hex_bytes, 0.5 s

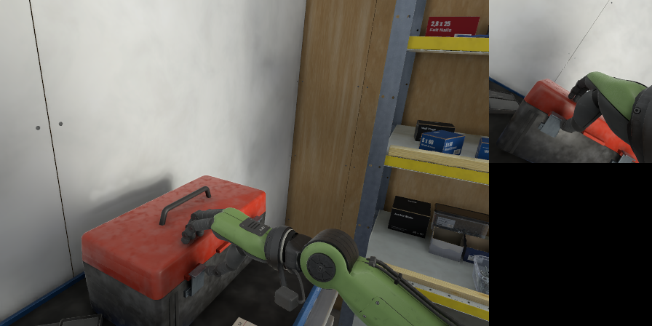R -60 335 474, -60 72 34, -62 -69 38, 51, tips 15 16 125, 21 82 125, 4 83 125, -13 78 121. Camera 489, 1 33 94, 100 -4 0

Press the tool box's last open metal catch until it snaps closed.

8117E48337048688B6AAD80E84A7F38007C38037F27F08017FF826804
